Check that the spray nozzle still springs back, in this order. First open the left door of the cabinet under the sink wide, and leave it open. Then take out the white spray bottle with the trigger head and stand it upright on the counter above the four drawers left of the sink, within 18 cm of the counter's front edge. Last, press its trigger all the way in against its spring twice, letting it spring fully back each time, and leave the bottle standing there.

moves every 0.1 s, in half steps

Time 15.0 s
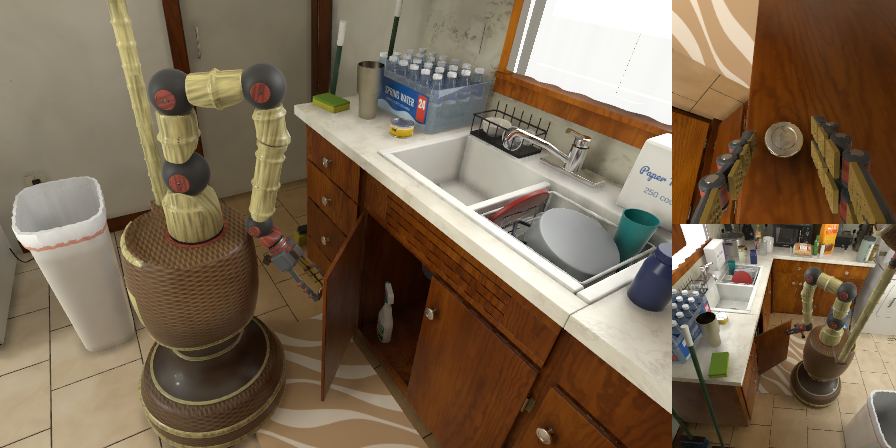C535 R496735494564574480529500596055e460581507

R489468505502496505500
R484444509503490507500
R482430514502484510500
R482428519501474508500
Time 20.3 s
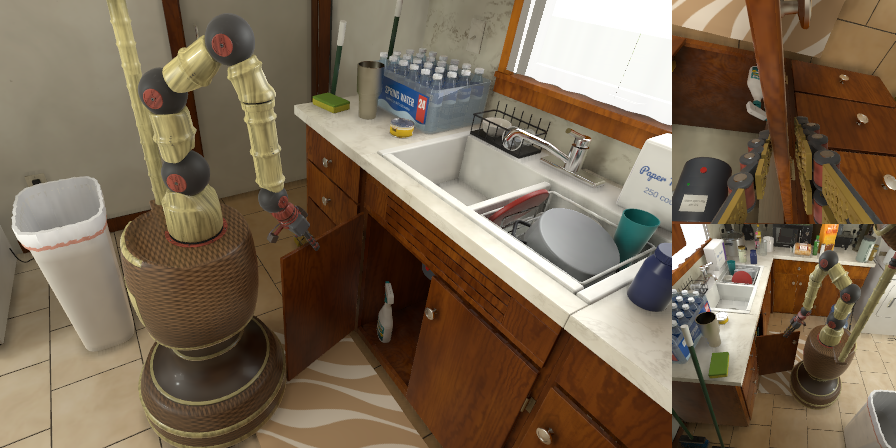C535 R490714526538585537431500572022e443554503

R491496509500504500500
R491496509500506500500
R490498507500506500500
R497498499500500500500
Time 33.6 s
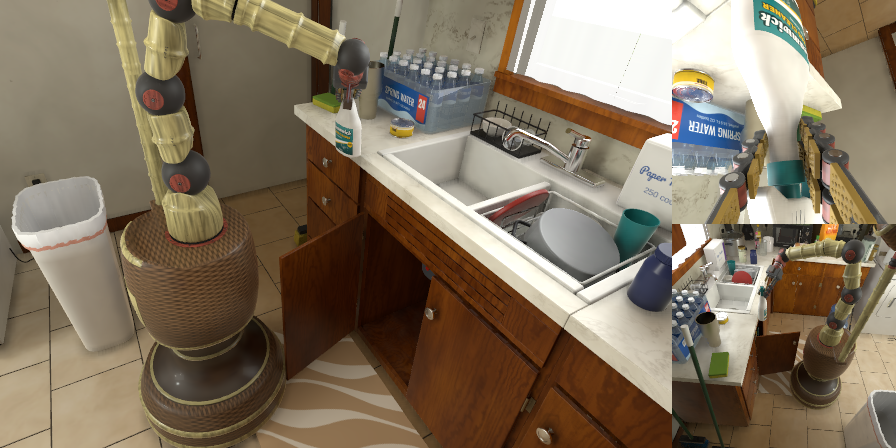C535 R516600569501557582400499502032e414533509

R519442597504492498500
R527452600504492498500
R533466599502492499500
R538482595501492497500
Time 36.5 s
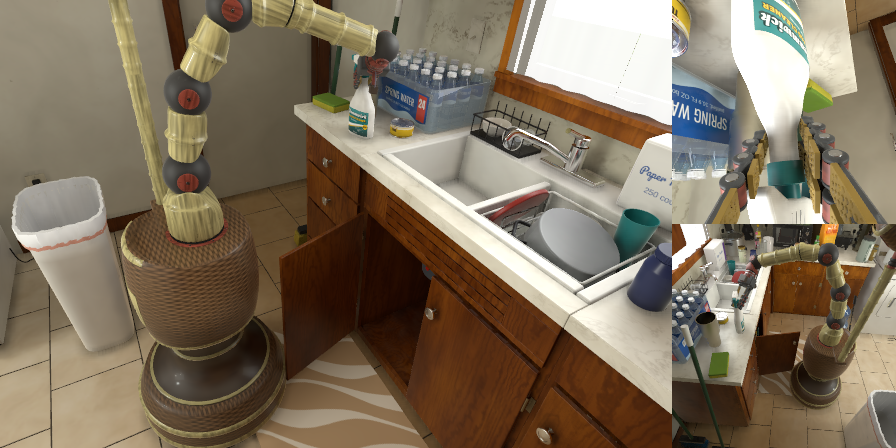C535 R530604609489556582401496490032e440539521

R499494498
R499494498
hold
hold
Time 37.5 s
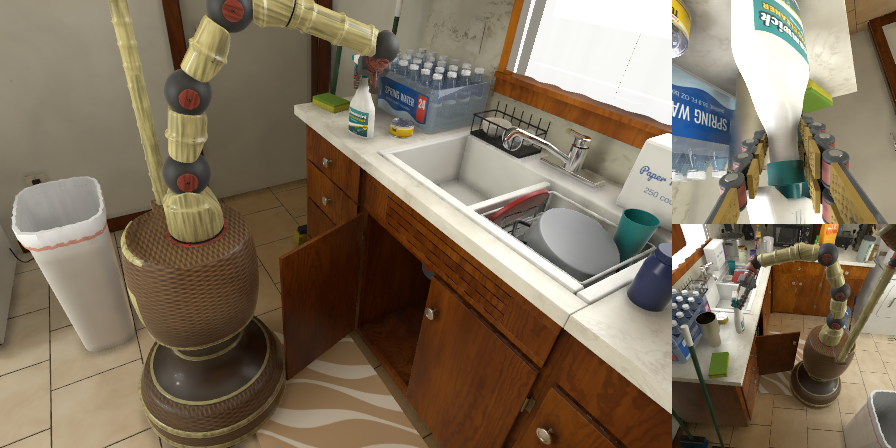C535 R530604609489556582401495490034e441540521

hold
hold
R497496497500500500540
R494494496510500498500
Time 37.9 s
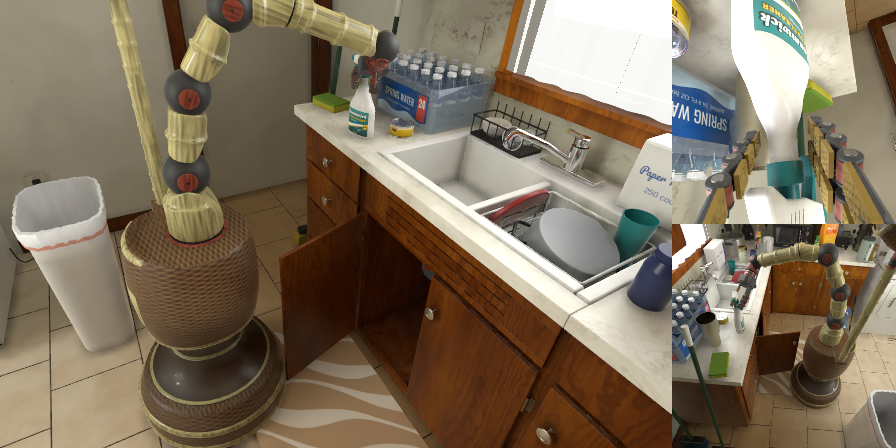C535 R530604609489556582401496490052e441540521

R490492493522500495500
R493492490531502495500
R500490491534504498500
R506492493534504502500
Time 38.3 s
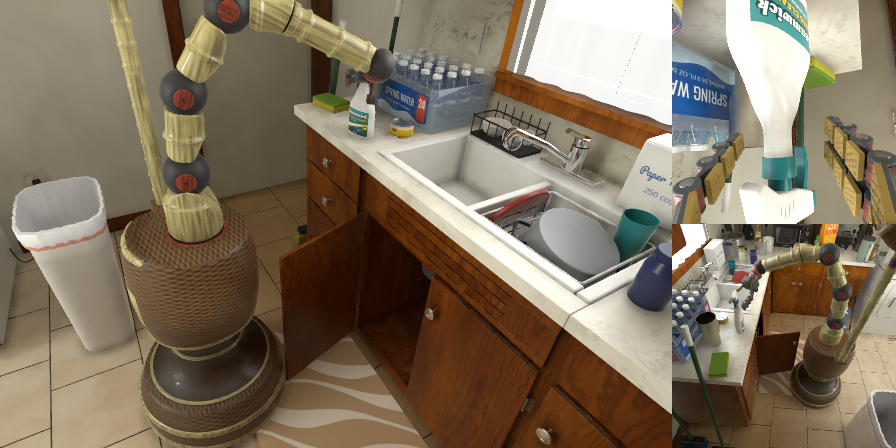C535 R529603608492538592400500491084e440540519

R508492494532504503500
R504494494523510503500
R494496496511518500500
R487494499504528498500
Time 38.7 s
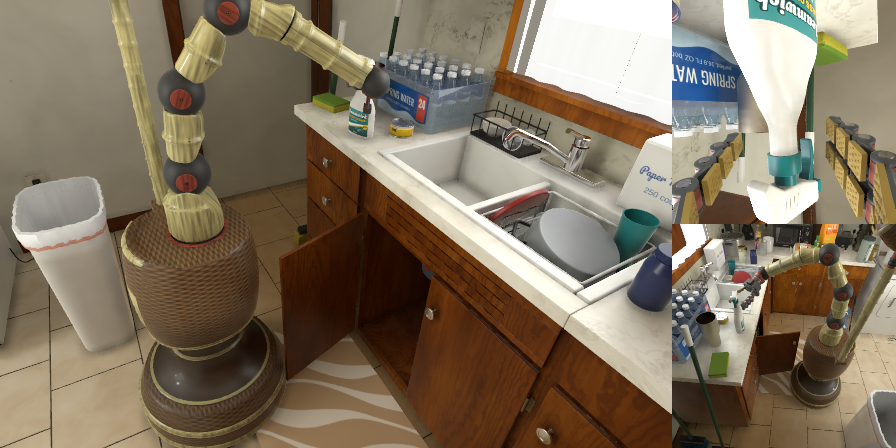C535 R530602607501525597400500501084e439540518

R483494501499534498500
R484496503500536500500
R486498504500538500500
R488500508498538501500
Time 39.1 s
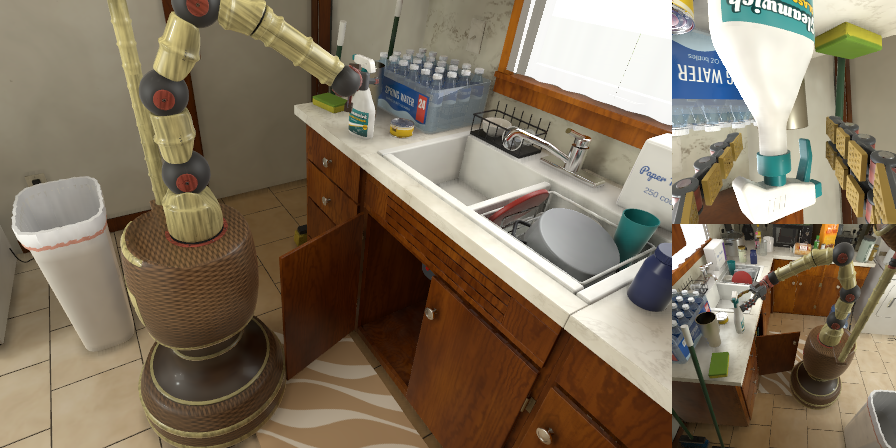C535 R527602608526524594404500527084e424537516

R489496509497538499500
R491496510499538498500
R496496511500540500500
R500494511500540500500
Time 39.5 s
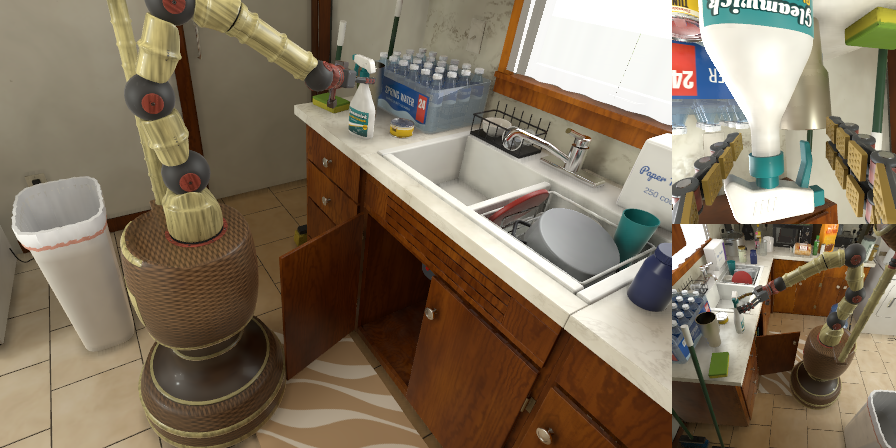C535 R526602611551524583415500552084e410535513

R501492508499538498500
R502494505499532498500
R502494504500524500500
R501496502498514501500
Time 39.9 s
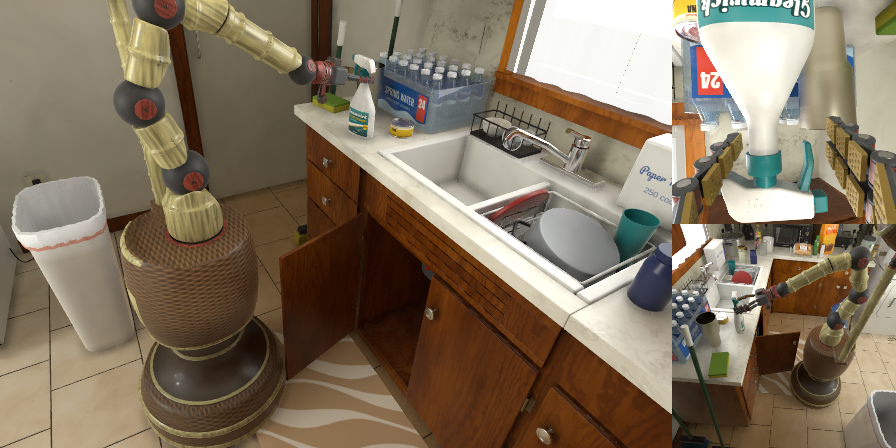C535 R526602613567524570428500569084e405538510

R500496500498506501500
R499496498500502500500
hold
hold
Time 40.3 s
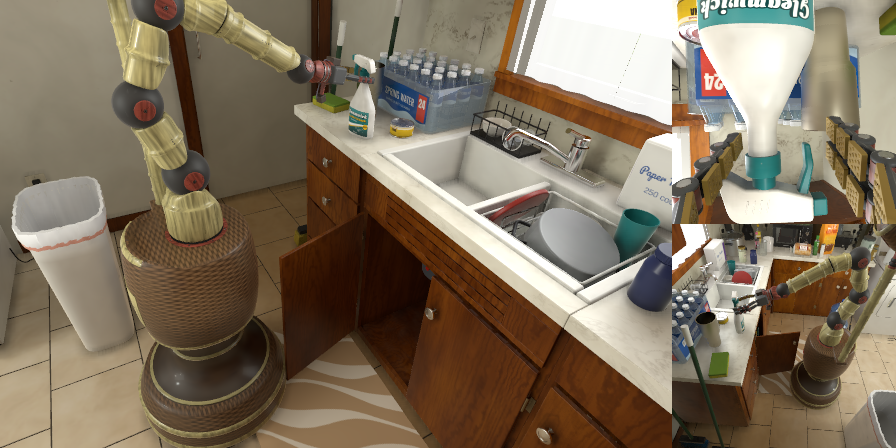C535 R527602613568525569429500570084e404538510

hold
hold
R506492493
R509490491500500500460
R507492492500500500460
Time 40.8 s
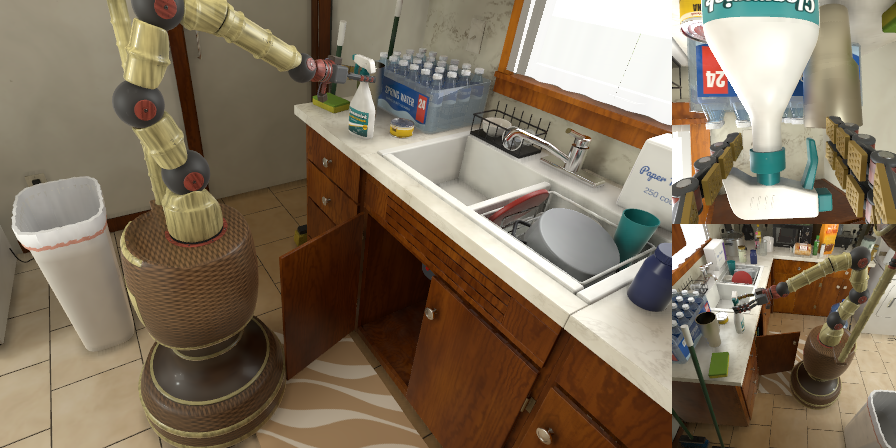C535 R528601612568525569429501570084e404538510

R502496495500500500460
hold
hold
R499496498500500500460
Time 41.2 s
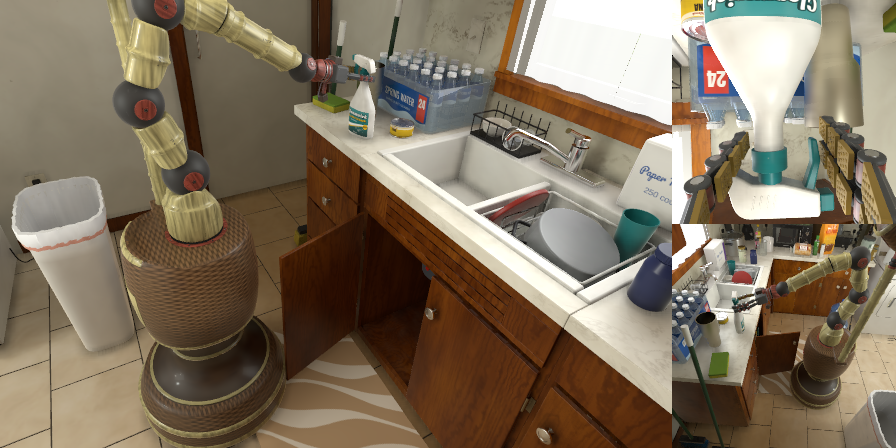C535 R528601612568525569429501570067e404538510

R499498498500500500467
hold
hold
R498498496503500501500
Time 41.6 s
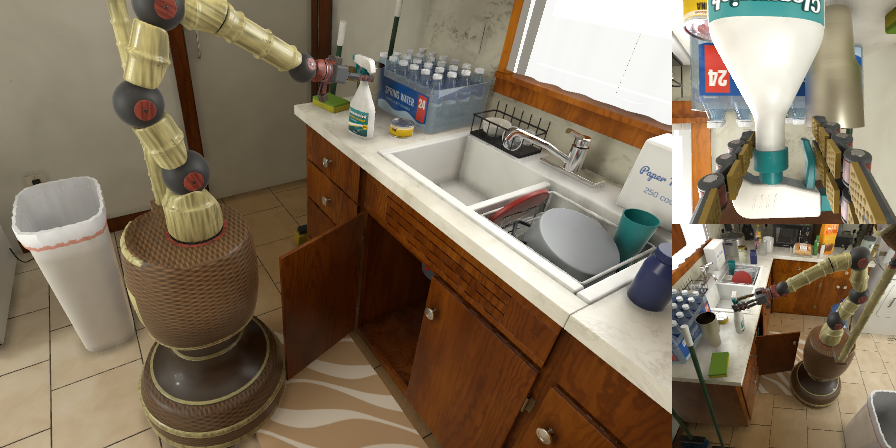C535 R528601612568525569429502570055e404538510

hold
hold
hold
R498496501504500505526
hold
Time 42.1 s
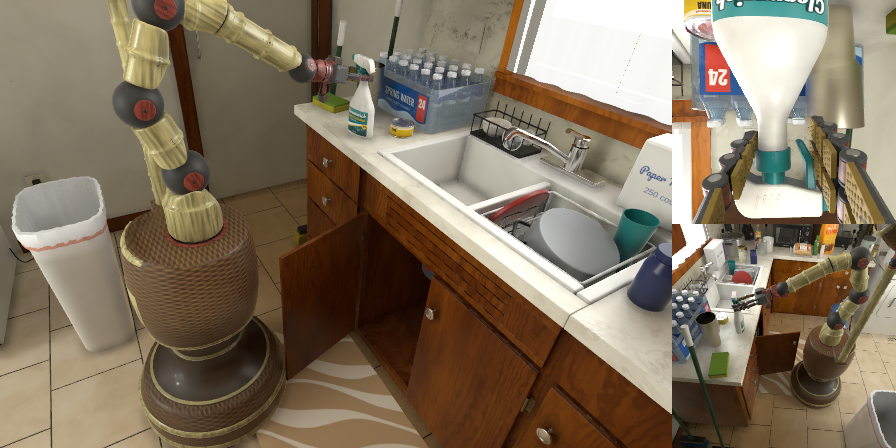C535 R528601612568525569429502570052e404538510

hold
R498498496
R500498496
hold
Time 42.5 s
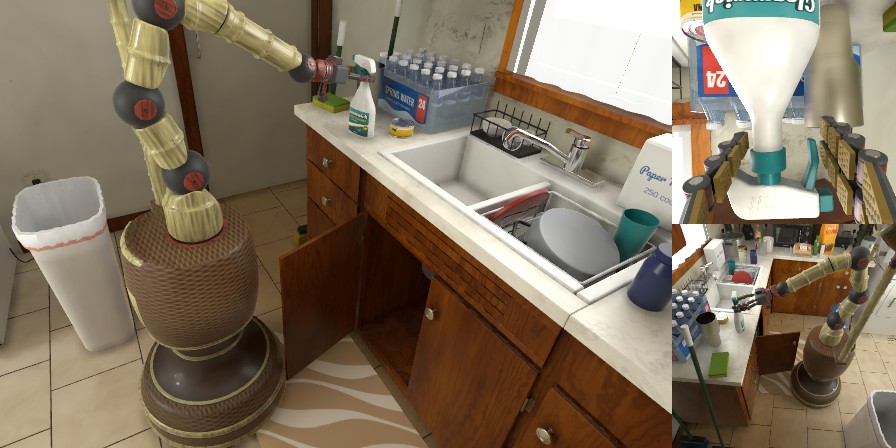C535 R528601612568525569429500570076e404538510

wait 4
R498496496500500500460
hold
hold
hold
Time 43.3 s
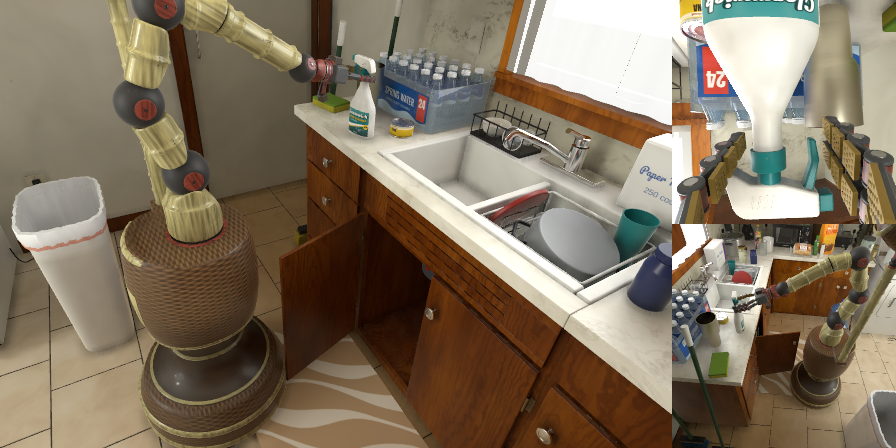C535 R528601612568525569429500570076e404538510

hold
hold
hold
hold
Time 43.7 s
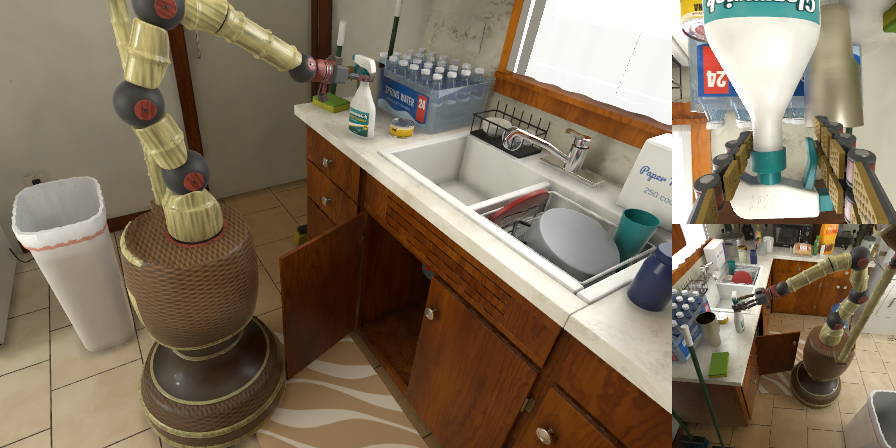C535 R528601612568525569429501570059e404538510

hold
hold
hold
hold
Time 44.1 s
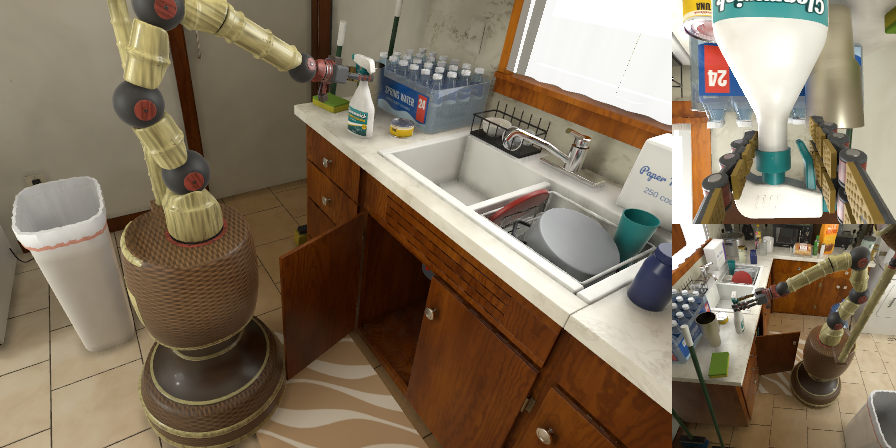C535 R528601612568525569429502570052e404538510

hold
R499496498503500503526
hold
hold
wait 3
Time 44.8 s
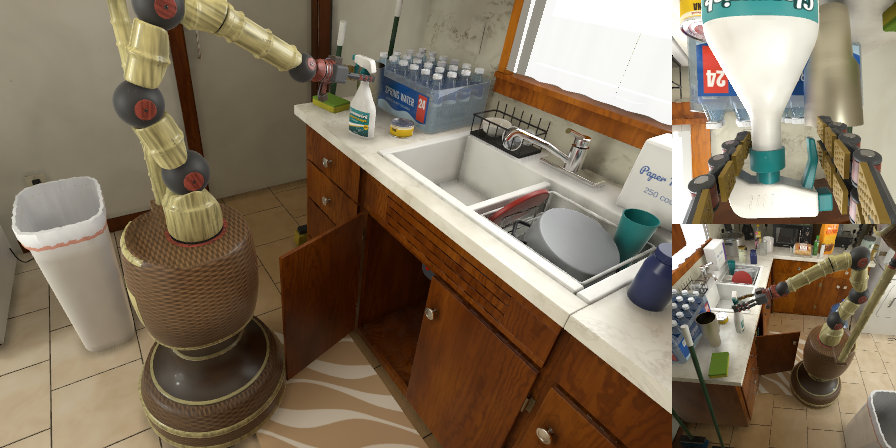C535 R528601612568525569429500570070e404538510

hold
R498498496
R494498492
R484496483
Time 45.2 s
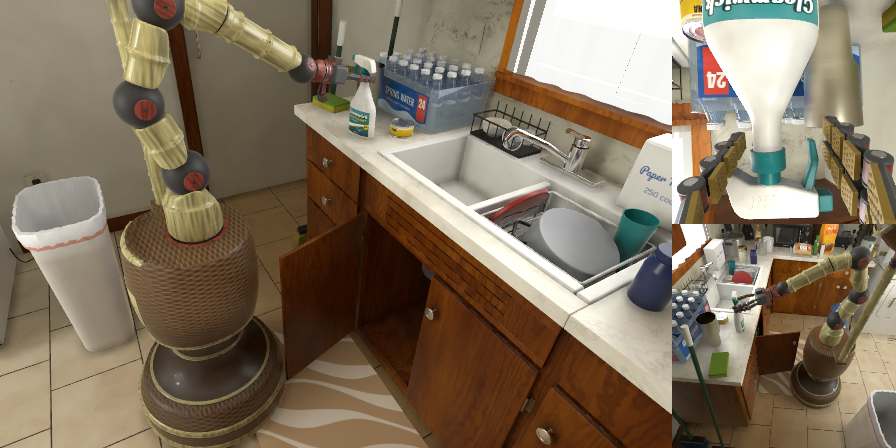C535 R527601611568525569429500570078e404538510

R471494469
R458492455
R448488442
R438480436
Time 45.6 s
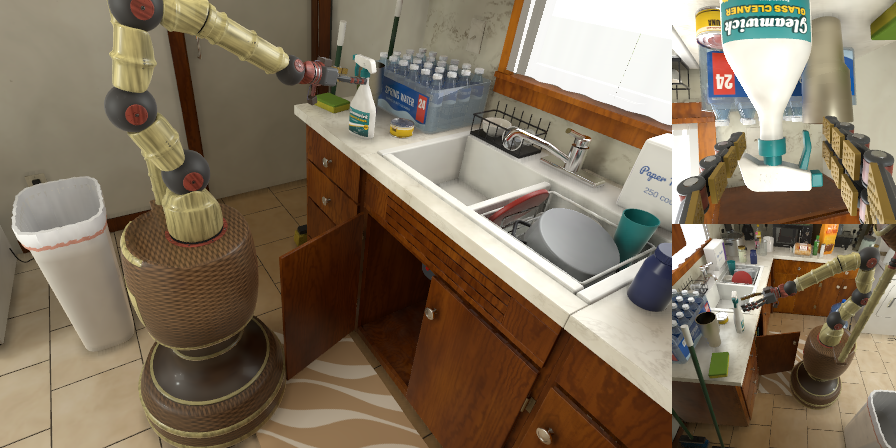C535 R518600602568524569429500570078e395538504

R438474436
R445472441
R457476453
R470482467
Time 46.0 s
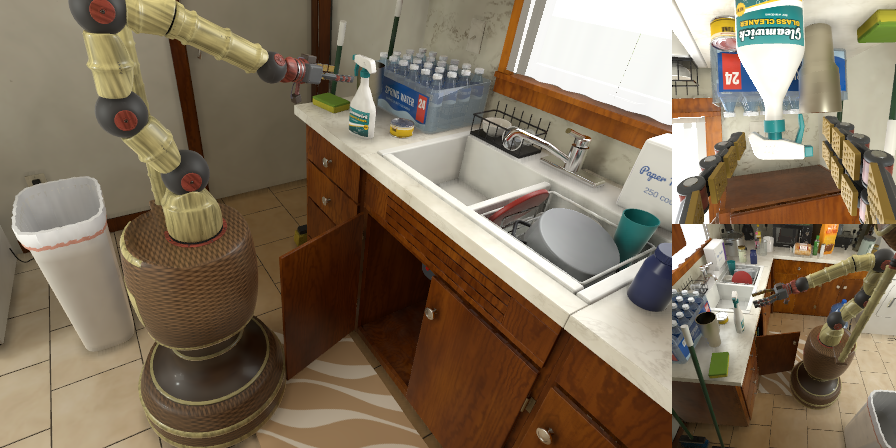C535 R507595591568524569429500570078e379538495

R482490480
hold
hold
hold
